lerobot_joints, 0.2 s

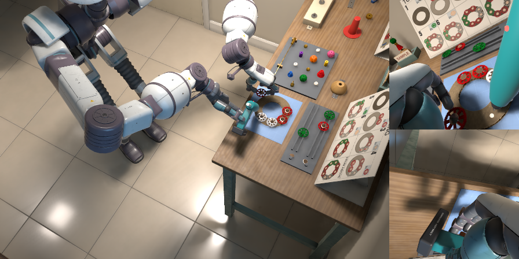R joints 129 15 -115 117 30 -65 -44, 709 152 141, 99 8 -13, -15 44 -89, 40, tips 22 50 154, 33 96 156, 6 124 154. L joints 79 68 -62 125 32 -86 86, 656 349 50, 3 2 -100, -86 -50 -4, 22, tips 25 -28 135, 26 -84 135, 9 -55 79. Torso joints 391. Base. Camera 1204 -448 1476, -39 29 -88, 70 71 -8
{"right_j1.pos": 128.6, "right_j2.pos": 14.6, "right_j3.pos": -115.0, "right_j4.pos": 116.7, "right_j5.pos": 30.5, "right_j6.pos": -64.6, "right_j7.pos": -43.7, "right_grip.pos": 33, "right_thumb_x.pos": 21.8, "right_thumb_y.pos": 50.0, "right_thumb_z.pos": 153.7, "right_index_x.pos": 33.4, "right_index_y.pos": 96.2, "right_index_z.pos": 155.5, "right_middle_x.pos": 6.4, "right_middle_y.pos": 123.6, "right_middle_z.pos": 153.9, "left_j1.pos": 78.8, "left_j2.pos": 67.6, "left_j3.pos": -61.9, "left_j4.pos": 125.2, "left_j5.pos": 32.3, "left_j6.pos": -85.9, "left_j7.pos": 85.7, "left_grip.pos": 18, "left_thumb_x.pos": 24.6, "left_thumb_y.pos": -28.0, "left_thumb_z.pos": 134.5, "left_index_x.pos": 26.1, "left_index_y.pos": -84.4, "left_index_z.pos": 135.2, "left_middle_x.pos": 8.7, "left_middle_y.pos": -55.5, "left_middle_z.pos": 79.1, "t1.pos": 390.5, "forward.pos": 0.0, "left.pos": 0.0, "turn_left.pos": 0.0}

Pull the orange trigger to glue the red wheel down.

{"right_j1.pos": 128.7, "right_j2.pos": 14.6, "right_j3.pos": -114.9, "right_j4.pos": 116.8, "right_j5.pos": 30.4, "right_j6.pos": -64.6, "right_j7.pos": -43.6, "right_grip.pos": 21, "right_thumb_x.pos": 30.3, "right_thumb_y.pos": 72.9, "right_thumb_z.pos": 144.7, "right_index_x.pos": 30.6, "right_index_y.pos": 72.8, "right_index_z.pos": 150.9, "right_middle_x.pos": 5.9, "right_middle_y.pos": 121.7, "right_middle_z.pos": 153.9, "left_j1.pos": 78.8, "left_j2.pos": 67.6, "left_j3.pos": -61.9, "left_j4.pos": 125.3, "left_j5.pos": 32.3, "left_j6.pos": -85.9, "left_j7.pos": 85.7, "left_grip.pos": 5, "left_thumb_x.pos": 24.4, "left_thumb_y.pos": -32.6, "left_thumb_z.pos": 132.8, "left_index_x.pos": 27.6, "left_index_y.pos": -74.8, "left_index_z.pos": 130.7, "left_middle_x.pos": 8.6, "left_middle_y.pos": -55.5, "left_middle_z.pos": 79.4, "t1.pos": 390.6, "forward.pos": 0.0, "left.pos": 0.0, "turn_left.pos": 0.0}
